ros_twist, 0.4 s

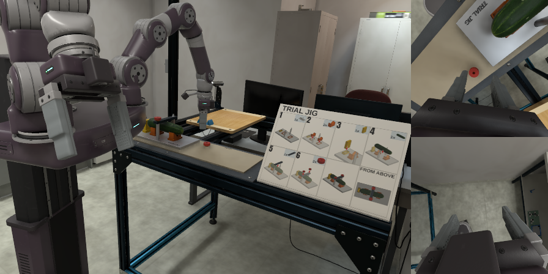R 337 -374 326, 39 -26 -88, -24 -95 17, 94. L 223 549 106, -1 -1 -100, -35 94 0, 50. Base. Camera 593 -724 477, -26 92 -31, 96 28 4

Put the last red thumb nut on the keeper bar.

right_twist: {linear: {x: 0.002, y: 0.000, z: 0.000}, angular: {x: 0.00, y: 0.00, z: 0.00}}
right_gripper: {position: 0.094}
left_twist: {linear: {x: 0.059, y: -0.006, z: -0.066}, angular: {x: 0.01, y: -0.01, z: 0.35}}
left_gripper: {position: 0.050}
cmd_vel: {linear: {x: 0.000, y: 0.000}, angular: {z: 0.000}}
